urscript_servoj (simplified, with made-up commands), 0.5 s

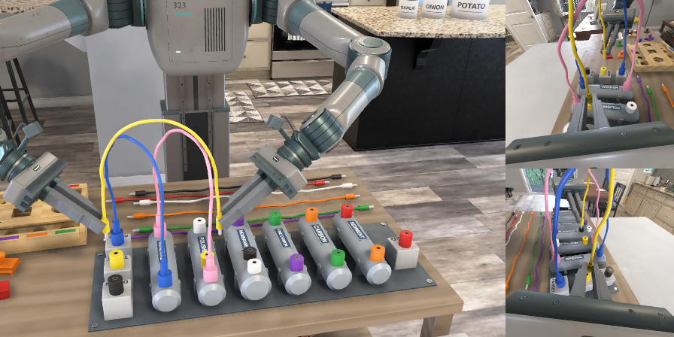R joints 82 50 -100 68 -31 49 -81, 765 -276 153, 29 77 -57, 94 -35 0, 13. L joints 79 22 -93 64 -51 38 -59, 793 -41 155, 20 -79 -57, -97 -24 0, 13. Torso joints 794. Base. Camera 1650 -176 692, -88 19 -44, 21 98 2
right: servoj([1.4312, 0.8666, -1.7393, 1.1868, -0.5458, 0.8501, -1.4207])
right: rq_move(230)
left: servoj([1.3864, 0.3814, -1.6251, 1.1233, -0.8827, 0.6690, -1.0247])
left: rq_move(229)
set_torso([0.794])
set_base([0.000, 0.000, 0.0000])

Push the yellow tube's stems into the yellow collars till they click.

right: servoj([1.3791, 0.8336, -1.7238, 1.1620, -0.5458, 0.8183, -1.4484])
right: rq_move(255)
left: servoj([1.3387, 0.2803, -1.6019, 0.9798, -0.8827, 0.6821, -1.0762])
left: rq_move(254)
set_base([0.000, 0.000, -0.0003])
